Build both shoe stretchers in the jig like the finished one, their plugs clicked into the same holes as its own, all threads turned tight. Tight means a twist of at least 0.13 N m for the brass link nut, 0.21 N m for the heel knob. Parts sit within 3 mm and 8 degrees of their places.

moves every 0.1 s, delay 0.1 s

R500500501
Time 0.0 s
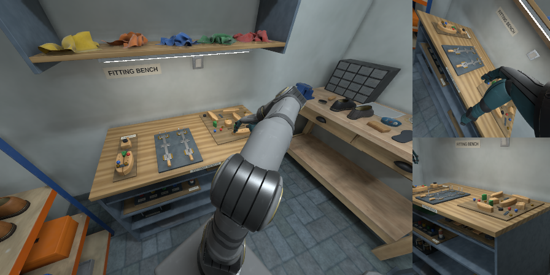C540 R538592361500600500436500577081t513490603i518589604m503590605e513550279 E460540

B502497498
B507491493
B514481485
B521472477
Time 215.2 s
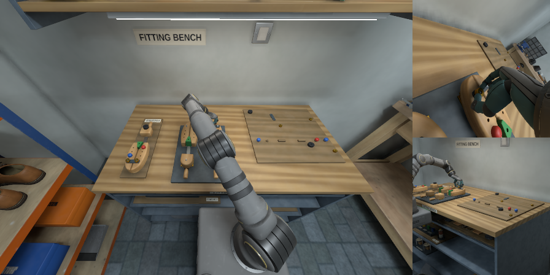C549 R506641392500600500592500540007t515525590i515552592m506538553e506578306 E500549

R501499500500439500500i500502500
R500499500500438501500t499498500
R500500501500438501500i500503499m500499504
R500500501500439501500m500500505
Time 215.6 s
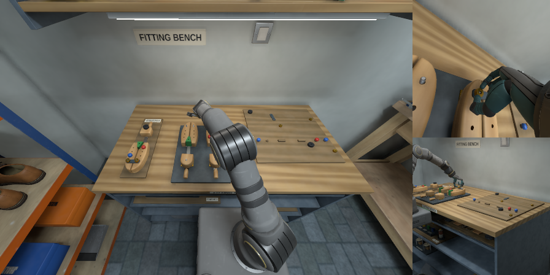C549 R505641392500600499541501591011t514522590i515554592m506538553e516563298 E500549

R501500502500441501500m500500505
R501499502500442501500t500501500m500500505
R500498502500440502500
R500496502500438503500m500500503
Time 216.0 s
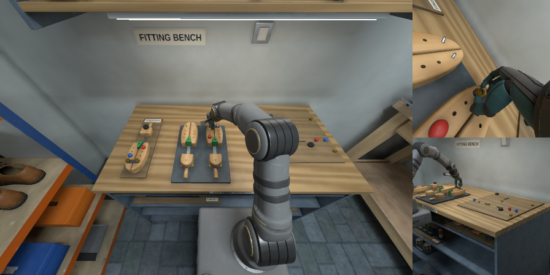C549 R505641392502600499467502594012t514522590i515556591m506537559e537561301 E500549

R500496503500439503500e551549533
R502499502500450503500e530546529
R502503501499465502500
R502504500499481502500
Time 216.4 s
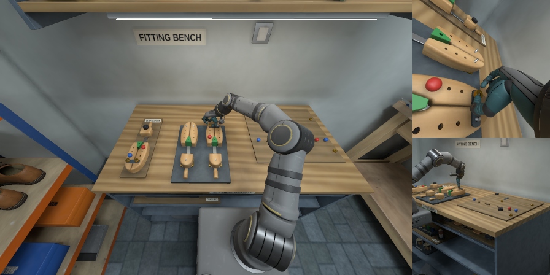C549 R504640393501600500412501547012t514522590i515556591m506537562e555575312 E500549

hold
hold
hold
R500499500t501501500i500499500
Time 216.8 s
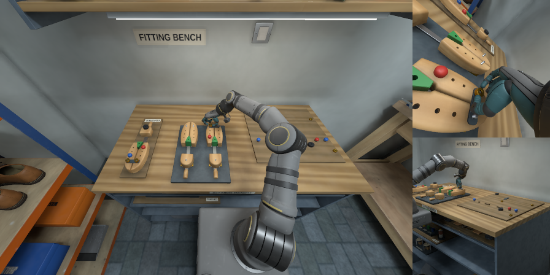C549 R505641393500600500405500532012t514522590i515556591m506537562e556580315 E500549

R500499500500501500500t501505500i500496500
hold
R501499500500502500500t500499500i500496500
R500499500500503500500i501496501
R500499500500508500500i501496501
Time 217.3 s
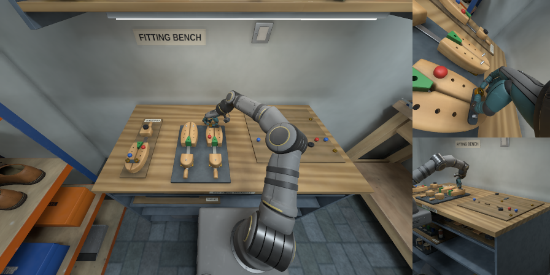C549 R505641393500600500406500533008t514524591i515552591m506537562e556579314 E500549

R500500500500526499500i501495500
R501501500499546499500t500501500i500499499
R501501499499560499500t500504499i500497498m500500499
R502501499500564499500t500507498i500496497m500500497
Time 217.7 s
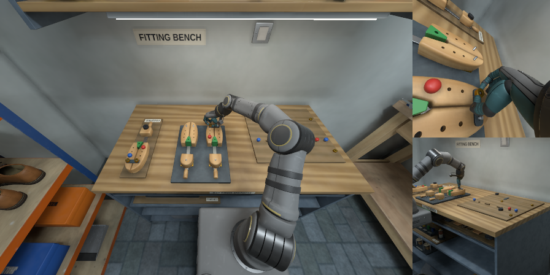C549 R505641393501600499425501566008t514523591i516549592m506537562e554572310 E500549

R502500499501562499500i501494497
R502498499501559500500t501506498m500500497
R502498500501559500500i501494498m500500497
R502497500501562499500
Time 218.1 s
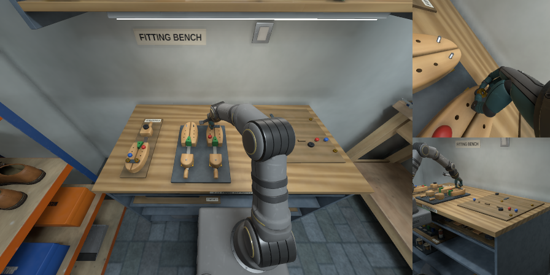C549 R505642392499600498492502600005t514526590i516549591m506537559e532560300 E500549

R502497500501565498500m500500497
R502497499501566497500
R501497498501565497500m500500498
R500498498501564498500m500500498
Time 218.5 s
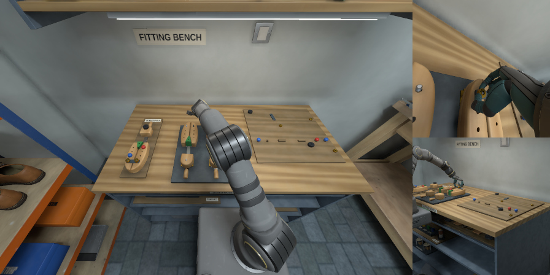C549 R506641392499600499567501574004t514526590i516549592m506537555e512566299 E500549

R500499497501548499500
R500499497500526500500
Rm500501499
hold
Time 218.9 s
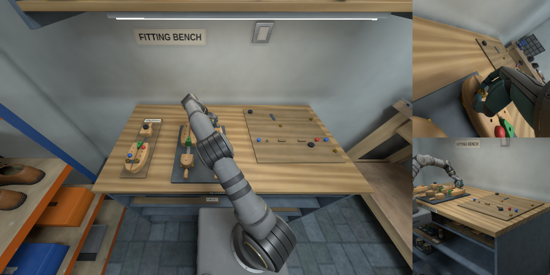C549 R505641392500600500595500530004t515526590i516549592m506537554e505581307 E500549

hold
R501498497500498500500t500503499i500496498
R501496496500493500500t500501500i500499500
R501496497500475500500t500499500i500501500
R502495498500456500500t500498500i500501500
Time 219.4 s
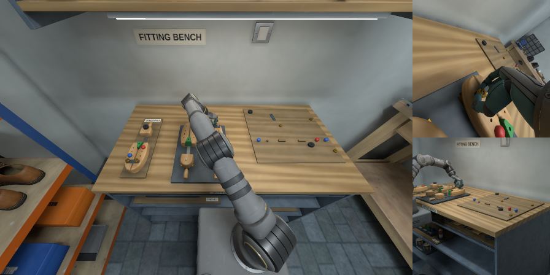C549 R506641392500600500595500532005t515526590i515549592m506538553e505580307 E500549

R502496499500442500500t500497500i500502499
R501497499499437500500t500497500i500502499
R500500500499436500500t499496500i499506499m500499503
R499500500500437501500t499499500m500499506
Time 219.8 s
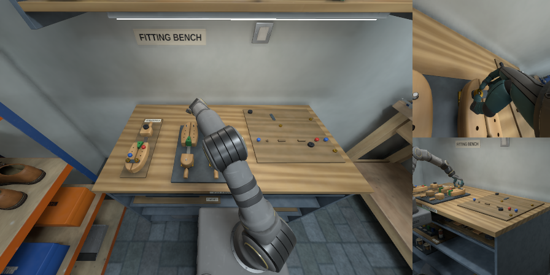C549 R506640392500600499558501581009t515523590i515552592m506538553e511566298 E500549

R500500500500439501500i499503500m500499506
R500499501500441501500t500501500m500500505
R500499502500441501500m500500504
R499498502500439502500
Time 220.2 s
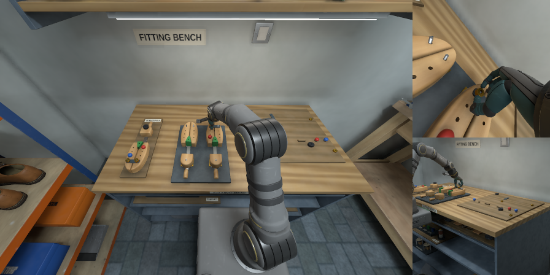C549 R505641392501600498486502599012t514522590i514557592m506537560e530560299 E500549

R499496502501437503500e566536529
R499495502501438503500e551546532
R501498501501449503500e530543528
R501501500500464502500
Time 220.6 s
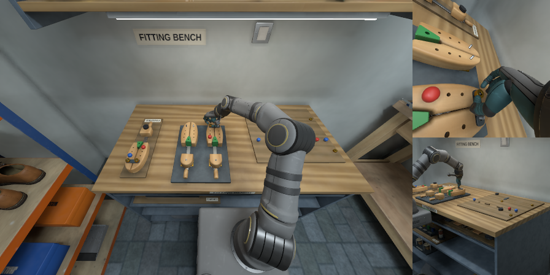C549 R505640393502600499421502561012t514522590i514557592m506537562e552570309 E500549

R501503500500481501500
R500501500500492501500
hold
hold
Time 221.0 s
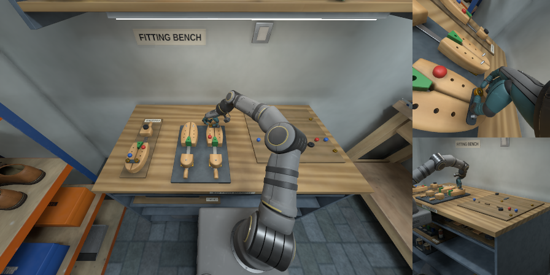C549 R505641393500600500405500532012t514522590i514557592m506537562e555579314 E500549

hold
R500500499t501504500i501495500
R500500499500501500500t501505500
R501499499500502500500t500499500i501495500
Rt500498500i500495500
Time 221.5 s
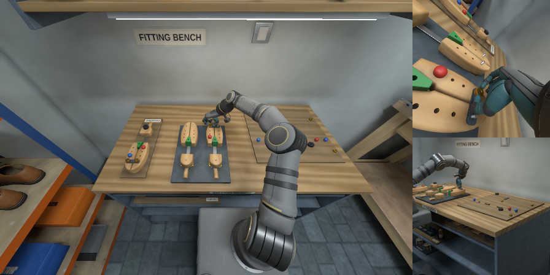C549 R505641392500600500405500532009t514524591i515553592m506537562e555579314 E500549

R500499500500503500500t500500499i500499499
R501500500500508500500t500503499i500497498m500500499
R501500500500526499500t501506498i501495497m500500497
R501500500500546499500t501506498i501494497
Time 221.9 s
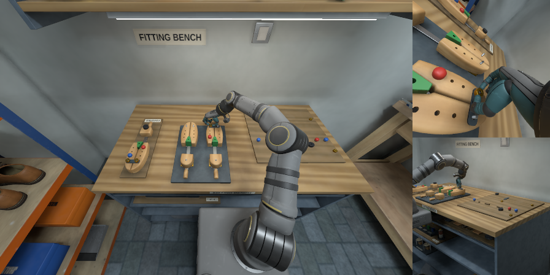C549 R505641392500600500407500536008t514523590i515551592m506537562e555578313 E500549

R501500499500560499500t501506498i501494497m500500497
R502501498500563500500t501506498i501494498m500500497
R502500498500561500500
R501499498500558500500m500500497
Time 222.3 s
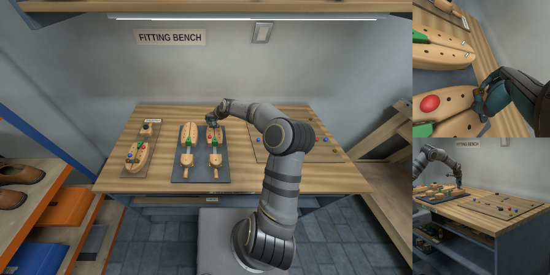C549 R505642392501600499448502585006t514525590i515550591m506537558e544563304 E500549

R501499499500558499500
R501498499501561499500
R501498499501563498500m500500498
R500498499501565498500
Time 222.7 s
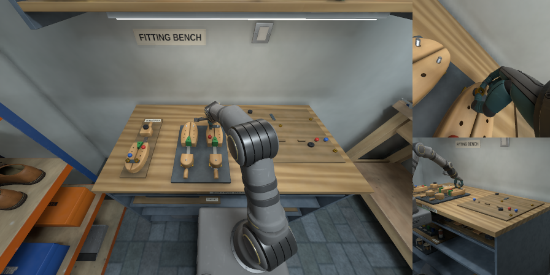C549 R506642392499600498520503598006t515526590i515551592m506537555e520561297 E500549

R500498499501565498500
R500498499501565498500i501493496m500501499
R499499498500551498500
R499499498499529499500
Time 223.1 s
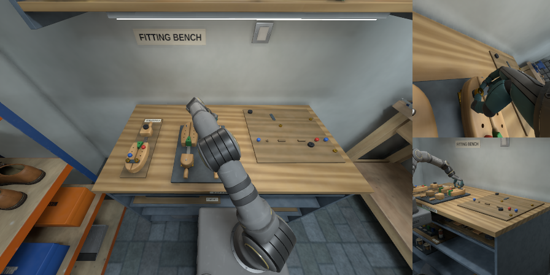C549 R506641392499600500585501553006t515525590i515550592m506537554e506573302 E500549

hold
hold
hold
R500499499500498500500t500504498i501495497
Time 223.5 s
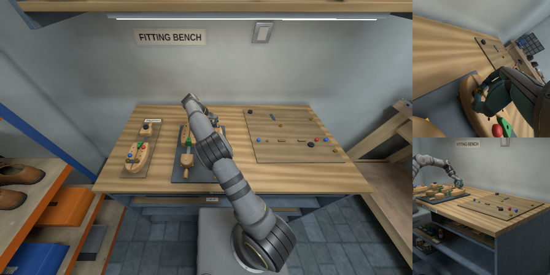C549 R506641391500600500596500530006t515525590i515550592m506538553e504581307 E500549

R500498499500493500500t500501499i500499499
R500497500500475500500t500499500i500501500
R500497501500456500500t500498500i500501500
R501497501500443500500t500497500i500501500
